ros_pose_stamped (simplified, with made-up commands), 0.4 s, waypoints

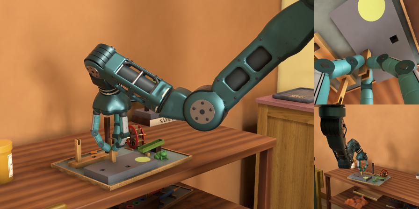R 478 291 71, 5 0 -100, -77 64 -4, 7, tips 0 -13 151, 8 4 149, -11 7 151. Camera -563 690 412, 87 -44 -21, -45 -89 0
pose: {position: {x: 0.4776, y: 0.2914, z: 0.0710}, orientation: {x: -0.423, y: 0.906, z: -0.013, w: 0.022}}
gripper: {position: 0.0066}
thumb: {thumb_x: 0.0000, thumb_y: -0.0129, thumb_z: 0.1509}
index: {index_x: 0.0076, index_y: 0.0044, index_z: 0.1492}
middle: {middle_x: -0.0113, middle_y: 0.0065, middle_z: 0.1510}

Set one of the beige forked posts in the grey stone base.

pose: {position: {x: 0.4757, y: 0.2900, z: 0.0513}, orientation: {x: -0.424, y: 0.906, z: -0.012, w: 0.014}}
gripper: {position: 0.0020}
thumb: {thumb_x: 0.0000, thumb_y: 0.0041, thumb_z: 0.1419}
index: {index_x: -0.0104, index_y: -0.0056, index_z: 0.1362}
middle: {middle_x: 0.0086, middle_y: -0.0104, middle_z: 0.1361}
